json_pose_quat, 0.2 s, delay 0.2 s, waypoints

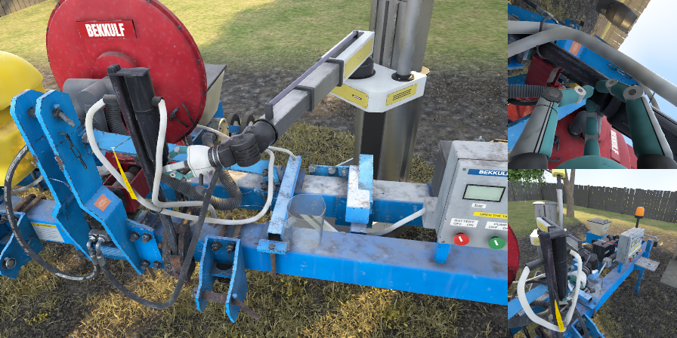R 1004 241 320, 76 -60 -25, 19 -16 97, 12, tips 0 -7 141, 15 6 145, -17 8 146. Camera 1194 1147 925, -38 -72 -58, -85 51 -9
{"arm": {"position": [1.004, 0.241, 0.320], "rotation": [0.550, 0.713, 0.342, 0.269], "gripper": 0.012, "thumb": [0.000, -0.007, 0.141], "index": [0.015, 0.006, 0.145], "middle": [-0.017, 0.008, 0.146]}}

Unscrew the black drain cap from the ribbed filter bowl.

{"arm": {"position": [1.001, 0.243, 0.319], "rotation": [0.546, 0.710, 0.351, 0.273], "thumb": [0.000, -0.008, 0.141], "index": [0.016, 0.006, 0.146], "middle": [-0.017, 0.009, 0.146]}}
